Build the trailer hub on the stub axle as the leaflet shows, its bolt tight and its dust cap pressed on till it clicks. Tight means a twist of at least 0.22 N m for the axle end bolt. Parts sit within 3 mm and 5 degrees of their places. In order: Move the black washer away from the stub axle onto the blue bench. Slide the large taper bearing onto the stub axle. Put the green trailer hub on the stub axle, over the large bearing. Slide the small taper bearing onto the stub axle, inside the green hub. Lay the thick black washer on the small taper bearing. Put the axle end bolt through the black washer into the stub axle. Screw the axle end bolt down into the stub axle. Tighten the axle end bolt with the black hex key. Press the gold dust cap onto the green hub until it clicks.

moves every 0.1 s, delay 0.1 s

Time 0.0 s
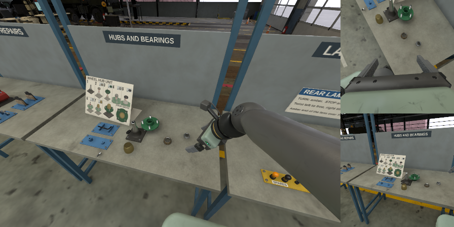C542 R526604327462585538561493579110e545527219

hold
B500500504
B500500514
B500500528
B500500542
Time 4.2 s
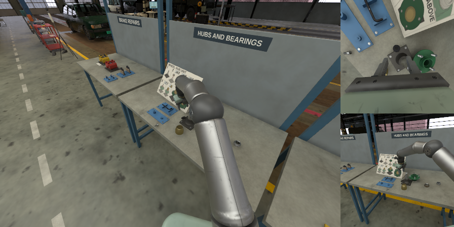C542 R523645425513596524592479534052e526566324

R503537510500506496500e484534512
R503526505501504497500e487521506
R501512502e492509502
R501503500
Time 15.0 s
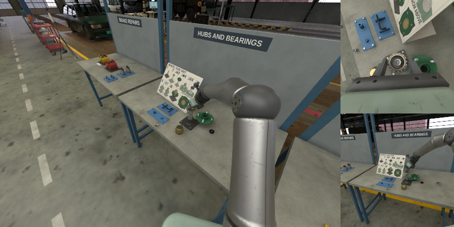C542 R536641420476585547589499546056e553550313

R500530500
R500527500
R500522500e509510508
R500517500e508509506
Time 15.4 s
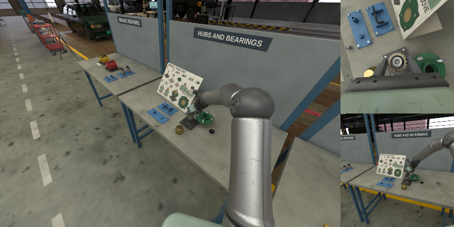C542 R536652420476585547589499546056e554554316

R501514500e504507505
R500513499e502506505
R500512499e502506504
R500507499e501503502
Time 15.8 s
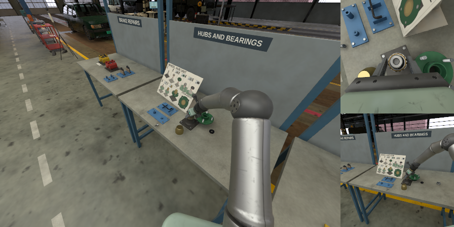C542 R536659420476585547589500546056e556557319

R500502499e500501501
hold
hold
R500501499500499500514
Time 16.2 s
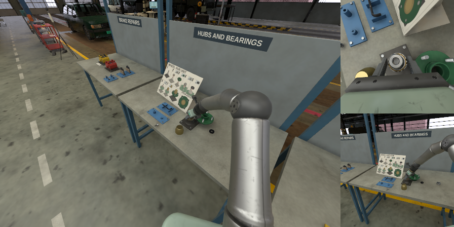C542 R536661420476585547589499546056e557558319

hold
R500500500
hold
hold
hold
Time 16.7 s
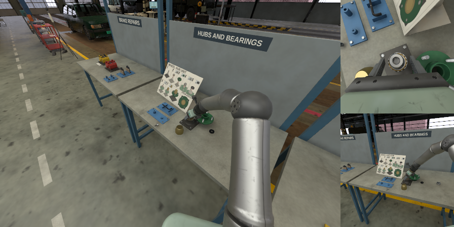C542 R536661420476585547588499547070e557558319

R502492496
R505483491
R508473485
R511467481499500499500
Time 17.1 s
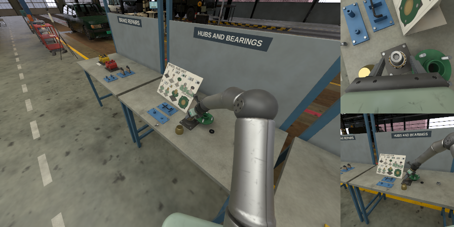C542 R538654416476585547588499547070e558553314

R514467481496495495500
R518474484493490491466
R528488494489485487500
R538501504487481484500
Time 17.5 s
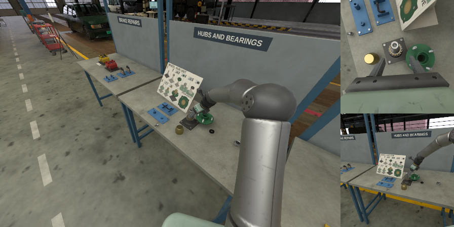C542 R547643410481592535580494559037e556547309

R542512512486480485500
R542517514486482488500
R540520515487483490500
R537520514488484491500
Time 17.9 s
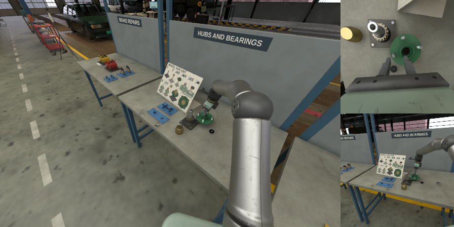C542 R565650416493599511559495581036e559564323

R526517511490487493500
R516513507493491496500
R508507503497496498500
hold
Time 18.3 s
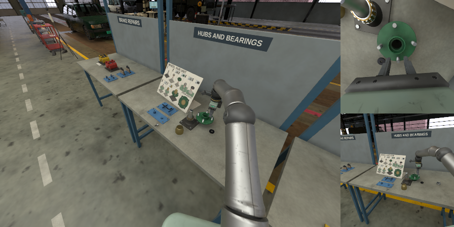C542 R574655419500600500546501589036e561579331

hold
hold
R499506500
R499513500
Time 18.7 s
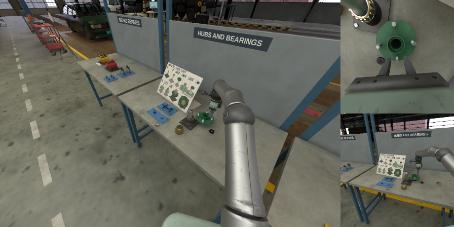C542 R574656419500600500546500589036e561579331

R499517500
R499518500
R500515500
R500511500
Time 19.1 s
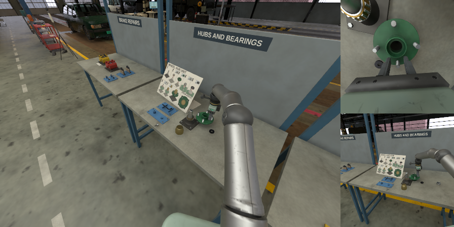C542 R573664419500600500546500589036e561582333

R500505500
hold
hold
R500500500500500499464
hold
